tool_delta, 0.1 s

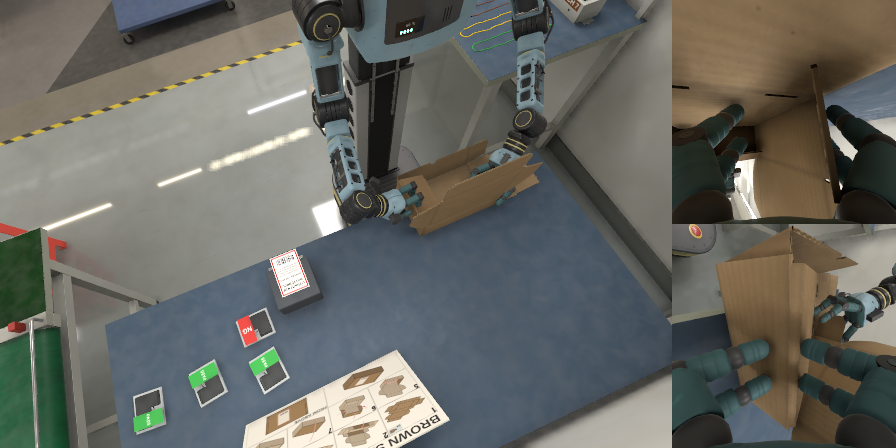R 160 945 466, 75 58 32, 53 -81 23, 23, tips 19 -19 109, 19 20 110, -19 20 110, -19 -19 109. L 375 976 507, -47 59 -66, 77 -10 -63, 76, tips 19 47 131, 19 -45 132, -19 -47 131, -19 45 132. Base. Camera 1811, -6 92 40, 100 7 0

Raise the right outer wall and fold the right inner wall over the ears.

R500498502501500500497t500500500i500497499m500498499r500500500 L502500503498501503497t500500500i500502500m500500500r500495500 B500500500
